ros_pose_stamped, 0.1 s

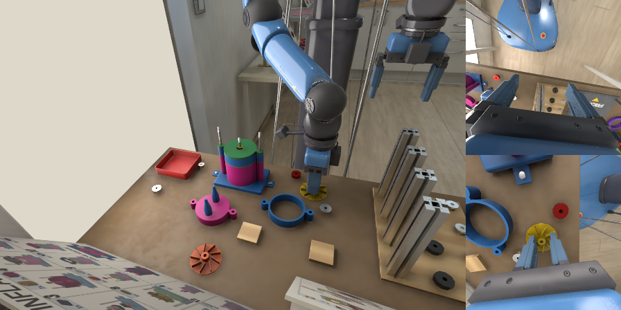R 359 22 23, 0 1 -100, -100 1 0, 28. L 210 171 213, 0 0 -100, 0 100 0, 94. Base. Camera 830 22 462, -73 -33 -60, -36 93 -8
right_pose: {position: {x: 0.3595, y: 0.0219, z: 0.0231}, orientation: {x: -0.704, y: 0.710, z: 0.005, w: 0.005}}
right_gripper: {position: 0.0276}
left_pose: {position: {x: 0.2105, y: 0.1708, z: 0.2128}, orientation: {x: 0.000, y: 1.000, z: 0.000, w: 0.001}}
left_gripper: {position: 0.0940}
base: {forward: 0.0000, left: 0.0000, turn_left: 0.000}

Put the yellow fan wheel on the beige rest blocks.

right_pose: {position: {x: 0.3586, y: 0.0198, z: 0.0128}, orientation: {x: -0.704, y: 0.710, z: 0.011, w: 0.005}}
right_gripper: {position: 0.0252}
left_pose: {position: {x: 0.2125, y: 0.1710, z: 0.2128}, orientation: {x: 0.000, y: 1.000, z: 0.000, w: 0.000}}
base: {forward: 0.0002, left: 0.0001, turn_left: 0.000}
